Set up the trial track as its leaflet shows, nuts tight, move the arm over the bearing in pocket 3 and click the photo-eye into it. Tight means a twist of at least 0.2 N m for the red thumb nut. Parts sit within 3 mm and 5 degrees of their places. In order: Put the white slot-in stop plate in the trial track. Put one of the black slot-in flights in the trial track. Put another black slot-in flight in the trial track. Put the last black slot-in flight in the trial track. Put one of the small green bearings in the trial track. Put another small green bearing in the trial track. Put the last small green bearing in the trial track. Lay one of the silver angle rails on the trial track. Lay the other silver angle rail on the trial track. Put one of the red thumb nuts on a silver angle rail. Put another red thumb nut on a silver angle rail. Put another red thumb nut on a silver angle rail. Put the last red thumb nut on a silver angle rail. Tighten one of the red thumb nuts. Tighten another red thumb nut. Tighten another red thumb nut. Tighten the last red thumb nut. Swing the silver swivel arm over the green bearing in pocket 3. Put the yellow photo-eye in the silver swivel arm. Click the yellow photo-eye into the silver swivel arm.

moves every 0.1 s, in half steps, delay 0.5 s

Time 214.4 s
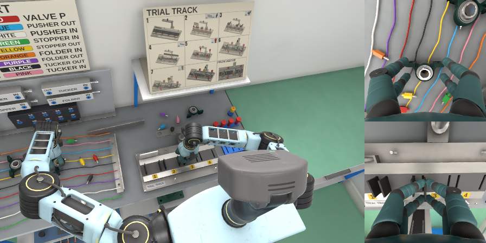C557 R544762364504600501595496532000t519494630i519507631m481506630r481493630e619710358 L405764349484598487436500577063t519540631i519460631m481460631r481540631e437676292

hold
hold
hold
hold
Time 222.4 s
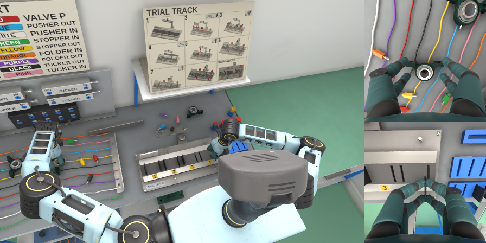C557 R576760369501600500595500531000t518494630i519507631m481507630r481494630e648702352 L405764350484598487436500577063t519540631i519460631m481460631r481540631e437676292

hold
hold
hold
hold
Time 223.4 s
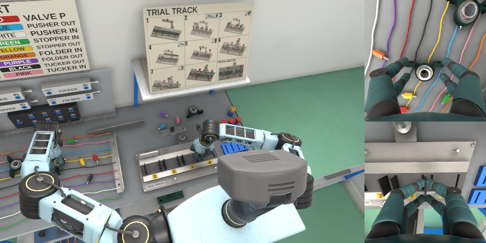C557 R561762369500600500595500531000t518494630i519507631m481507630r481494630e637707356 L405764349484598487436500577063t519540631i519460631m481460631r481540631e437676292

hold
R502500499
R499502498
R491504497501498497500
R488508496
R491508497
R496510499
R500512500
R504514499
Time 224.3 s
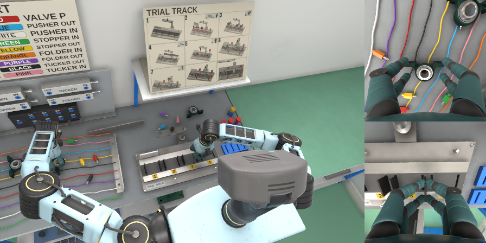C557 R561762369500600500595500531000t518494630i519507631m481507630r481494630e637707356 L405764349484598487436500577063t519540631i519460631m481460631r481540631e437676292

R503516497
R504516499
hold
hold
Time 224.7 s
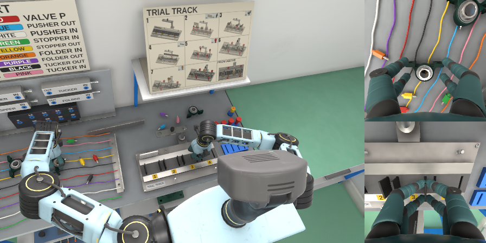C557 R559764369501600500595498532000t518494630i519507631m481507630r481494630e635708356 L405764349484598487436500577063t519540631i519460631m481460631r481540631e437676292

hold
hold
Rt500513493i500478487m500479488r500521488
Rt499500500i500500501m500499500r500501500
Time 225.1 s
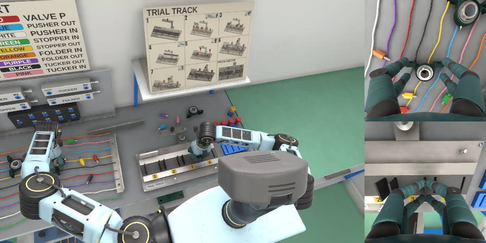C557 R560766368502600500595498532000t518494630i519507631m481507630r481494630e635708356 L405764350484598487436500577063t519540631i519460631m481460631r481540631e437676292

Rt500498500i500502500m500502500r500498500
Rt500496500i500504500m500504500r500496500
Rt501495500i500505499m500505500r500495500
Rt501495500i500505499m500505500r500495500
Rt500497500m500503500
Ri500501500m500501500
hold
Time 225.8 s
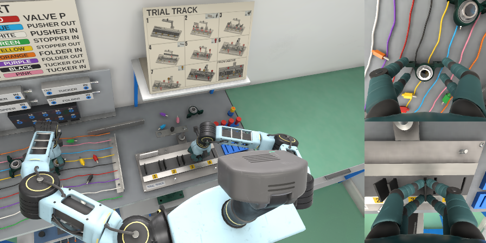C557 R560766368501600500595499531002t518491631i519510632m481509631r481491631e635708356 L405764349484598487436500577063t519540631i519460631m481460631r481540631e437676292

hold
R502484499
R502464499
R506434500
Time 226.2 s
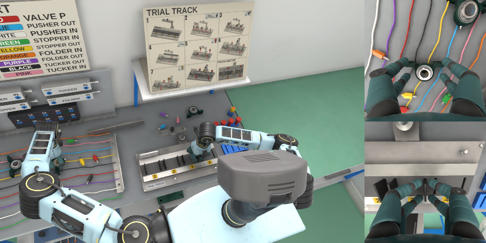C557 R560766369501600501595499532012t518486631i519514631m481514631r481486631e635708356 L405764349484598487436500577063t519540631i519460631m481460631r481540631e437676292

R516416499
R551430502
R590460504
R620490504
R635510506498502501500
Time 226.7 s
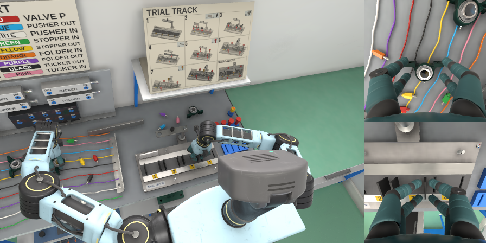C557 R560760369501600501595499532012t518486631i519514631m481514631r481486631e635707356 L405764349484598487436500577063t519540631i519460631m481460631r481540631e437676292

R639520506
R637522507
R637522507
R637522507
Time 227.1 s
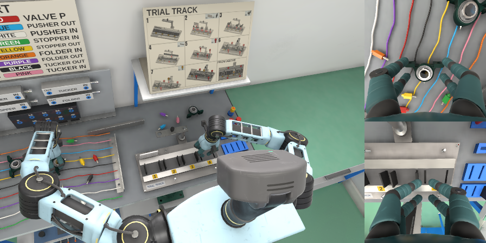C557 R570753369501600501595499532012t518486631i519514631m481514631r481486631e646701355 L405764349484598487436500577063t519540631i519460631m481460631r481540631e437676292

R635522506500500500500
R630522505
R613518504
R592514503500500500500
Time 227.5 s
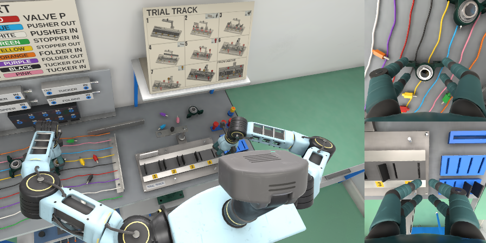C557 R595757371500600500595500531012t518486631i519514631m481514631r481486631e663691344 L405764349484598487436500577063t519540631i519460631m481460631r481540631e437676292

R560508503
hold
hold
hold
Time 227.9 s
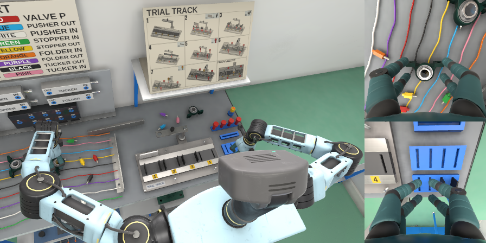C557 R613760372500600500595500531012t518486631i519514631m481514631r481486631e674679333 L405764349484598487436500577063t519540631i519460631m481460631r481540631e437676292

hold
hold
hold
R499500496
